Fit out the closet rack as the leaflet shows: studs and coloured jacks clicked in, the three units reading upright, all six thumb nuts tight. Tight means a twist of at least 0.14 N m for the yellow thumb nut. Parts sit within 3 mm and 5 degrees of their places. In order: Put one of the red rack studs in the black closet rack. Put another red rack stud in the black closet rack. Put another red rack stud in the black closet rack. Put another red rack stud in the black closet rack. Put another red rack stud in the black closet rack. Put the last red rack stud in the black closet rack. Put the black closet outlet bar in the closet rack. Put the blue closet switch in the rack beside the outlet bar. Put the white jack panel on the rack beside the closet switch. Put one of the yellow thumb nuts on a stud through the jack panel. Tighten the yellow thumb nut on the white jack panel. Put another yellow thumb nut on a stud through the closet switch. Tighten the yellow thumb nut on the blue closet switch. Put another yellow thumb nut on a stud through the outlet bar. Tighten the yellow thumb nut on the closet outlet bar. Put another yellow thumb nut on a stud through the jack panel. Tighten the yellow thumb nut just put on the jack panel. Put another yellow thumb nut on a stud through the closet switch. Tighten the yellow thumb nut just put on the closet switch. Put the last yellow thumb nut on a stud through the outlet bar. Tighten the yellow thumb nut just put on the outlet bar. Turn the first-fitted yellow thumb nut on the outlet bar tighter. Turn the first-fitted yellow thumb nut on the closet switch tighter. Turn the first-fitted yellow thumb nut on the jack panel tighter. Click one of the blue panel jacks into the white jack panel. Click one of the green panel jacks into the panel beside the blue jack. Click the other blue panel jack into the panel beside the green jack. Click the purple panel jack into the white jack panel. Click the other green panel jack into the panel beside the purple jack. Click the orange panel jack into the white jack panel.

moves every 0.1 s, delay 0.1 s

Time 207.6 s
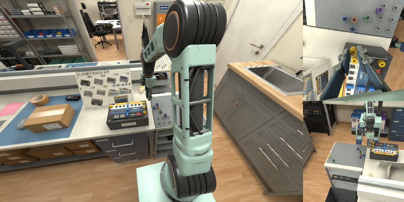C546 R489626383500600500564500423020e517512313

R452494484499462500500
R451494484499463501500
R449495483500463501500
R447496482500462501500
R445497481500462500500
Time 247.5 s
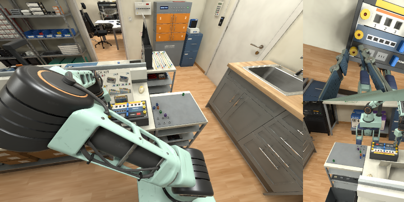C546 R429634351501600500563499577028e463526280

R499500500500444500500
R500500500500444500500
R500500500500444500500
R501499501500444500500e511493510
R500499501500444500500
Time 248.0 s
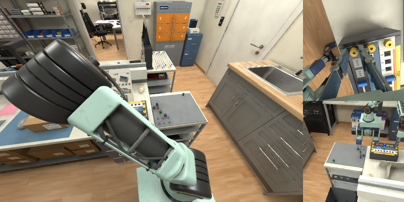C546 R429634351501600501463500593028e470521286

R500500500500444500500
R500500500500444500500
R500500500500444500500
R500500500500444500500
R500500500500444500500
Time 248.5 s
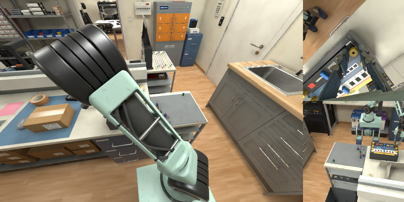C546 R429634351500600501401500514028e477518293

R500500500500444500500
R500500500500444500500
R500500500500443499500e508499509
R500500500500444499500
R500500500500444500500
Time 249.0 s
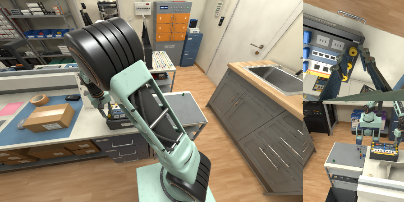C546 R429634351500600500440500420028e482517298

R500500501500444500500
R500500500500444500500
R500500500500444500500
R500500500500444500500
R500500500500445500472e506501508
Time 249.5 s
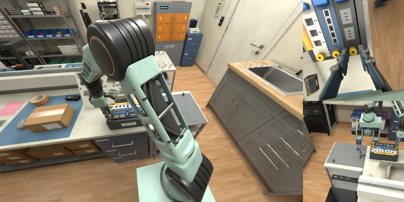C546 R429634351500600499541500409028e487517305

R500500500500463500500
R500500500500485500500
hold
hold
hold
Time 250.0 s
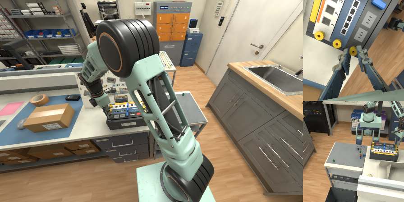C546 R429634351500600499576499436019e488517306

R500500500500502500500
R500500500500520500500
R500500500500542500500
R500500500500553500500
R500500500500556500500
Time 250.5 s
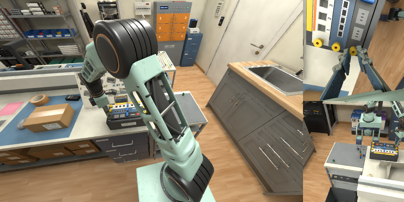C546 R429634351500600499544499410019e486517304

R500500500500556500500
R500500500500557500500
R500500499500556500500
R500500499500556500500
R500500499500556500500e488501486
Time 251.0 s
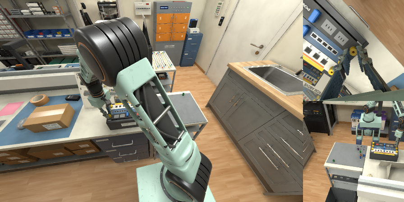C547 R429634351499600500443500418019e481517298

R500500499500556500500
R500500498500556500500
R500500498500556500500
R499500498500555500500
R499500498500556500500
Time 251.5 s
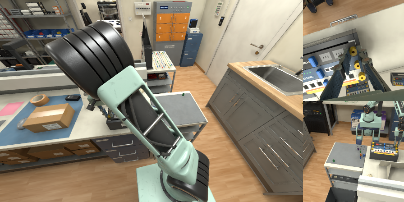C547 R429634351500600501400500510019e475519291

R499500498500557501500
R499500498500556501500e487507487
R499500498500556501500
R498500498500556500500
R498500498500556500500
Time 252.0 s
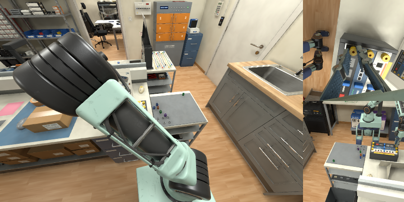C547 R429634351501600500460500592019e469522285

R498500499500556501500
R498500499500556501500
R498500499500557500500e485511487
R498500499500556500500
R498500499500554500500
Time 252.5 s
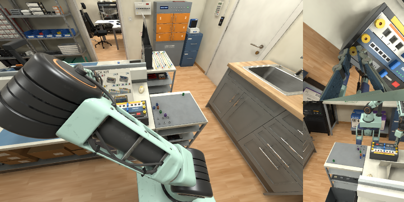C547 R429634351501600499561500579019e462527279

R498500499500536500500
R499500500500515500500
hold
hold
R499500500500499500510
